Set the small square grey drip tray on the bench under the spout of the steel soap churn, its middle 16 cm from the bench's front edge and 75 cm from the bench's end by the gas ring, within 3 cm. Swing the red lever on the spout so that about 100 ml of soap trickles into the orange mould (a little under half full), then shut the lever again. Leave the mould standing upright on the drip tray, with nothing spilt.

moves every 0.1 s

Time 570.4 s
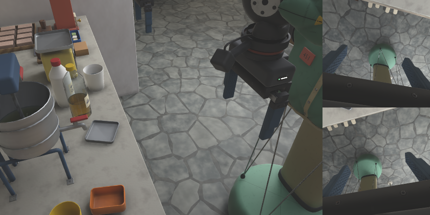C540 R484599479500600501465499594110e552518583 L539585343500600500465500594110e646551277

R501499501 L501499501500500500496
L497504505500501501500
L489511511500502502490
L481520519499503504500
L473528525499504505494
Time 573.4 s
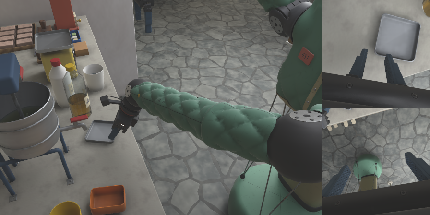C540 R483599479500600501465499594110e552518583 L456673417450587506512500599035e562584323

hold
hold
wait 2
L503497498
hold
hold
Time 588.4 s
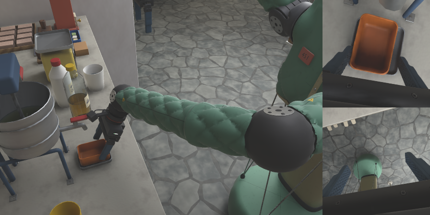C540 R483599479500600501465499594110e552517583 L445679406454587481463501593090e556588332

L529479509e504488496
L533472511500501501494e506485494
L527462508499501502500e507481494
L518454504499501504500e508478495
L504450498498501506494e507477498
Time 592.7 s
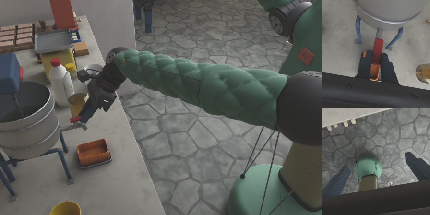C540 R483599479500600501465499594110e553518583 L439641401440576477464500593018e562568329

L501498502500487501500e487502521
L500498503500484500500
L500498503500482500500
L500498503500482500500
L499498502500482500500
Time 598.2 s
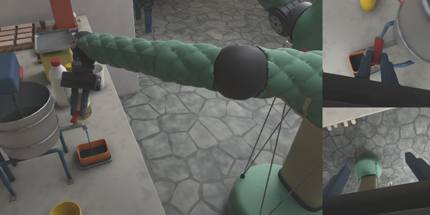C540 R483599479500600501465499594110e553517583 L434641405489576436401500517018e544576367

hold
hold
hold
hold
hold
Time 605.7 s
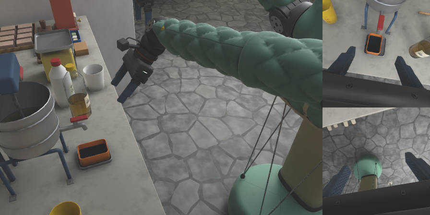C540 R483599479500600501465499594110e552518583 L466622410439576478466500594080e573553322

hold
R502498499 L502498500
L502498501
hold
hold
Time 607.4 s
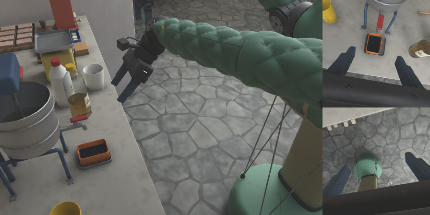C540 R483599479500600501465499594110e552518583 L466622410439577479466500594080e573553322

done
